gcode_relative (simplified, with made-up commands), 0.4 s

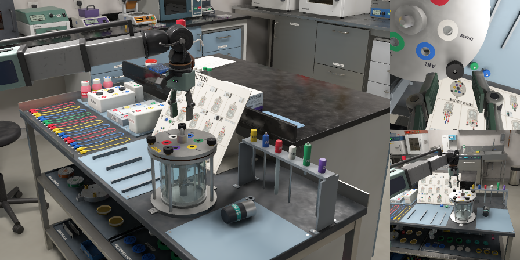R 714 -299 1026, 0 0 -100, -35 94 0, 44. Base. Camera -18 -1361 1501, 55 75 -38, 80 -60 -2

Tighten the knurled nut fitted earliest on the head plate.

G91 G1 X0.1 Y0.0 Z-11.7
